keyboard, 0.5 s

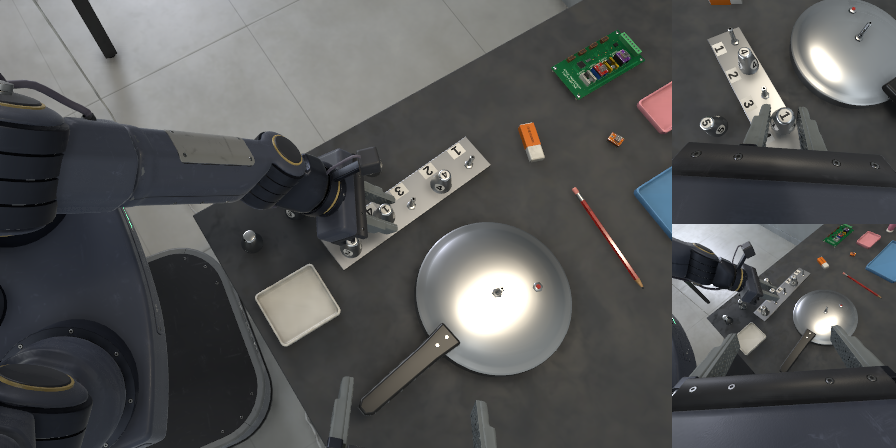R 73 579 26, 11 65 76, 98 3 -17, 110. L 76 812 293, 67 74 4, 5 0 -100, 31. Camera 874, 1 95 32, 100 -1 0

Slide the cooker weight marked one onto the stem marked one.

L> d66 r16 w48 x31
